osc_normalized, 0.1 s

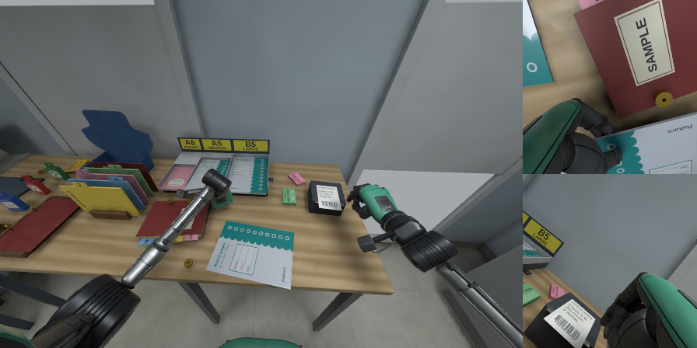R 475 -250 995, 62 10 -78, 77 13 63, 0, tips 21 44 80, 17 47 124, 6 44 75, -10 40 66, -22 39 60. L 579 214 905, 86 36 -37, 33 15 93, 2, tips 17 -37 124, 25 -54 126, 6 -55 126, -10 -43 56, -22 -42 51. Base. Head 3 38. Camera 104 4 1405, 76 4 -65, 5 -100 0

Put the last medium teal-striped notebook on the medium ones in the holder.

[0.000, 0.000, 0.000, 0.000, 0.000, 0.000, 1.00, 0.000, 0.000, 0.000, 0.000, 0.000, 0.000, 0.000, 0.000, 0.000, 0.000, 0.000, 0.000, 0.000, 0.000, 0.000, -0.004, -0.010, 0.000, -0.008, 0.022, -0.006, 0.89, 0.000, 0.008, 0.001, 0.001, -0.011, 0.002, 0.001, -0.016, 0.001, 0.000, 0.000, 0.000, 0.000, 0.000, 0.000, 0.000, 0.000, 0.000, 0.000, 0.000]
